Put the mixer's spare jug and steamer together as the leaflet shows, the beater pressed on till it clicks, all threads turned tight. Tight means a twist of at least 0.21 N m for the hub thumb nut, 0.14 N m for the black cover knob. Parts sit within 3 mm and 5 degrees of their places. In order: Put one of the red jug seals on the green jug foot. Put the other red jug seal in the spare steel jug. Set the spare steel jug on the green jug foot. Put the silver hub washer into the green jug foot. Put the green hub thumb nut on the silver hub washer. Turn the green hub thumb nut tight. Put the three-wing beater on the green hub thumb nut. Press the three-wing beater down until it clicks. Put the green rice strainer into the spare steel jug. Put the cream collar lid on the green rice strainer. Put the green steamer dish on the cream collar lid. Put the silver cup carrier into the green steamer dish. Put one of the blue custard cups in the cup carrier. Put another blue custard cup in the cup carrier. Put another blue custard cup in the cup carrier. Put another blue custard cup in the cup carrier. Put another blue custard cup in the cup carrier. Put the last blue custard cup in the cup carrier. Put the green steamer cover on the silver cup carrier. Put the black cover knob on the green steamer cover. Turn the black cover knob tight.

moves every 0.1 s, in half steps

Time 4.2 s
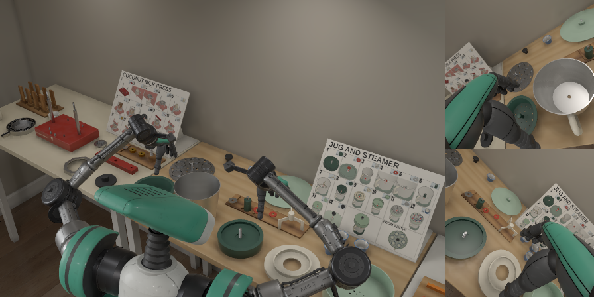C533 R527743547500600500542500591096t515488623i521606624m504606625r487607622l472604602e571729467 L444746609500600500459500409096t515512623i521394624m504394625r487393622l472396602e368745560

hold
R498490498e501510512 L500490498e508506503
R496472496502500498500e497520528 L498472496502500500500e522508504
R498458496e492518535 L498456496e530502503
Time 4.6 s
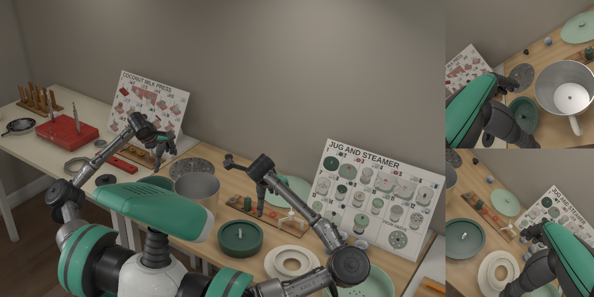C533 R527739547501600501542499591096t515488623i521606624m504606625r487607622l472604602e571731470 L444742609500600501459501409096t515512623i521394624m504394625r487393622l472396602e370746561

R498456498e486514535 L498454498e532494499
R500468500e483518532 L500468500498500500500e532498497
R502484504498500500500e483528532 L502486504e532512499
R504502504e487530525 L502504504e524520503
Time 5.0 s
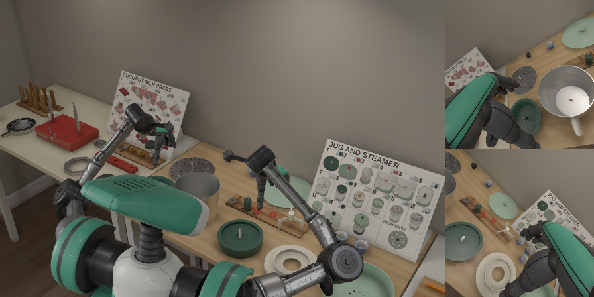C533 R527733546500600501542499591096t515488623i521606624m504606625r487607622l472604602e567735476 L444737608501600501459501409096t515512623i521394624m504394625r487393622l472396602e377746561

R502508504
R500500502500500500500
hold
hold
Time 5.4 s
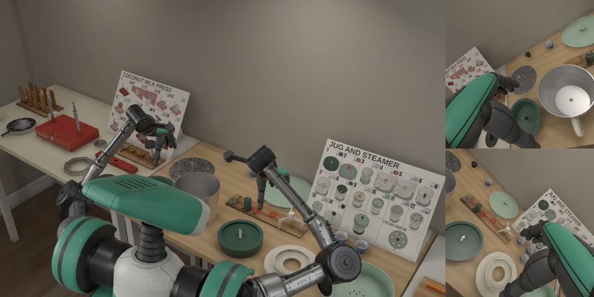C533 R527734547500600500542499591096t515488623i521606624m504606625r487607622l472604602e567737478 L444737609500600501459501409096t515512623i521394624m504394625r487393622l472396602e378748561

B502501498
B507503494
B514506489
B520509484
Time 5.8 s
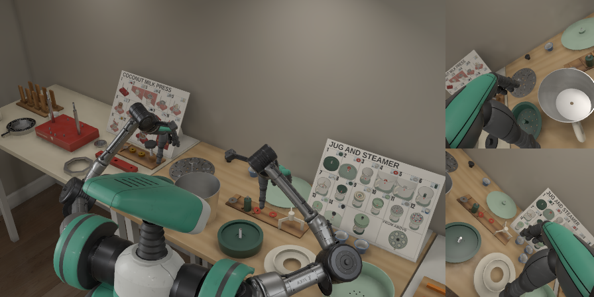C533 R529734549500600501544499590096t515488623i521606624m504606625r487607622l472604602e567737479 L447737612500600501457501410096t515512623i521394624m504394625r487393622l472396602e380748565

B526512479
B531514475
L500500502 B535515472
B536515471
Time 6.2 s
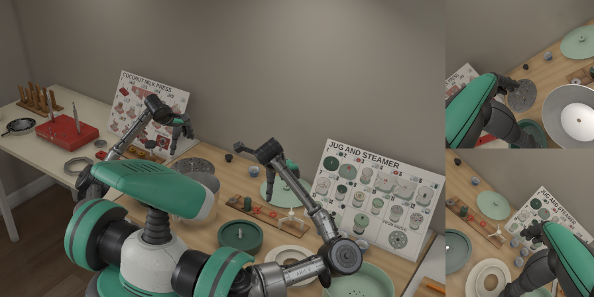C533 R536734557500600501550499586096t515488623i521606624m504606625r487607622l472604602e569737484 L459737627500600501450501413096t515512623i521394624m504394625r487393622l472396602e388748583

B536515470
B535515471
B533515473
B529513477
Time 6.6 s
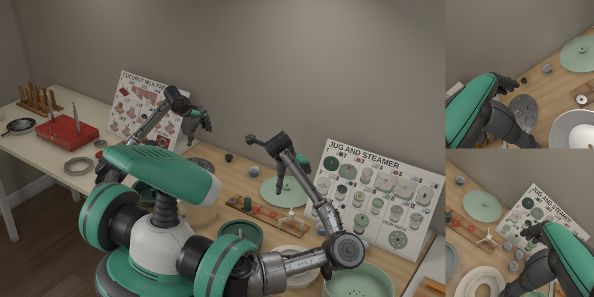C533 R545734565500600500557500582096t515488623i521606624m504606625r487607622l472604602e572737489 L474738640500600500444500417096t515512623i521394624m504394625r487393622l472396602e399748603

B524510481
B518507486
B511505492
hold
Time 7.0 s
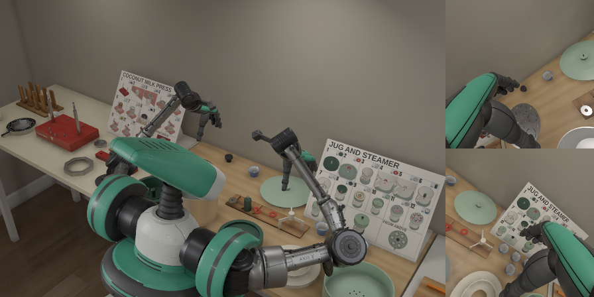C533 R550734568500600500560500580096t515488623i521606624m504606625r487607622l472604602e574737492 L481738646500600500441500419096t515512623i521394624m504394625r487393622l472396602e406748613

L496496496500500500500
hold
hold
hold
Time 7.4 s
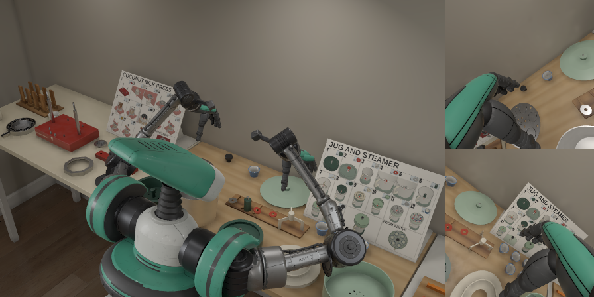C533 R549734568500600500560499580096t515488623i521606624m504606625r487607622l472604602e573737492 L480737646500600500441500419096t515512623i521394624m504394625r487393622l472396602e406747613

hold
hold
hold
hold
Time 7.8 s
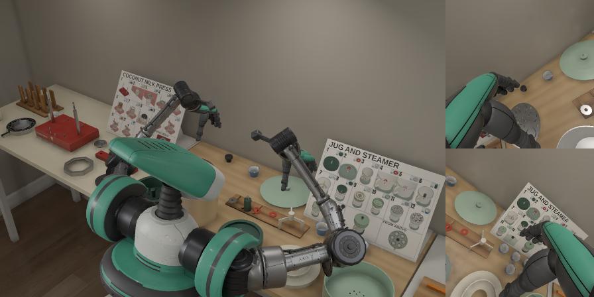C533 R549734568500600500560499580096t515488623i521606624m504606625r487607622l472604602e574737492 L480737646500600500441500419096t515512623i521394624m504394625r487393622l472396602e406747613

Li501500500r500505501
Lm501500500r500528499l501515506
Li502500500m502500500r501559478l505546502
Lr502557452l507562477
